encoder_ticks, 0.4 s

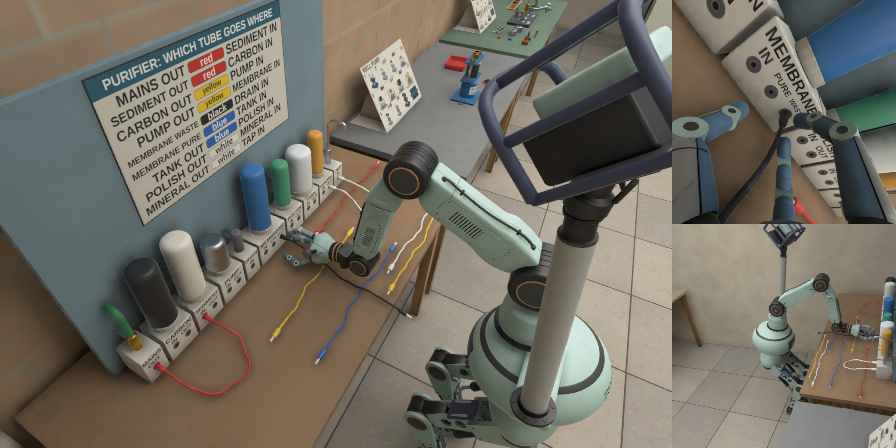R joints -4 45 116 4 -70 58, 629 36 849, 98 1 -19, 11 -86 49, 47, tips 0 -52 146, 19 10 147, -18 10 146. Torso joints 204. Base. Camera 48 754 1766, 37 -63 -68, -86 -51 0
1999,2555,3366,2091,1253,2712,47,0,-52,146,19,10,147,-18,10,146,204,0,0,2048

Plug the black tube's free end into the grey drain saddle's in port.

2004,2420,3434,2079,1432,2624,46,0,-52,146,19,10,146,-18,10,146,204,0,0,2048
